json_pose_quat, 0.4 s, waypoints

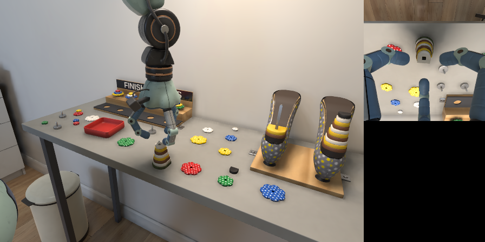R 322 -225 880, 0 1 -100, 52 85 0, 49, tips 0 -32 133, 28 16 133, -28 16 133. Base. Camera -83 -496 1136, 81 42 -40, 47 -88 2
{"arm": {"position": [0.322, -0.225, 0.880], "rotation": [0.001, -0.270, -0.963, -0.002], "gripper": 0.049, "thumb": [0.000, -0.032, 0.133], "index": [0.028, 0.016, 0.133], "middle": [-0.028, 0.016, 0.133]}, "base": [0.000, 0.000, 0.000]}

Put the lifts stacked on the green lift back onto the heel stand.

{"arm": {"position": [0.319, -0.226, 0.814], "rotation": [0.001, -0.274, -0.962, -0.003], "thumb": [0.000, -0.033, 0.133], "index": [0.028, 0.016, 0.132]}}
